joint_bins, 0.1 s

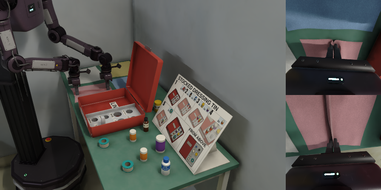R joints 0 2 -55 76 -5 -75 34, 276 59 14, -1 0 -100, 44 -90 0, 3. L joints 7 1 -13 67 -10 -73 48, 458 146 14, 0 0 -100, 43 -90 0, 3. Torso joints 920. Base. Camera 867 -1361 868, -10 86 -51, 99 11 0

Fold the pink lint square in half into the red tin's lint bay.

127 129 129 136 128 122 128 12 126 128 129 136 127 122 128 12 128 128 128 128
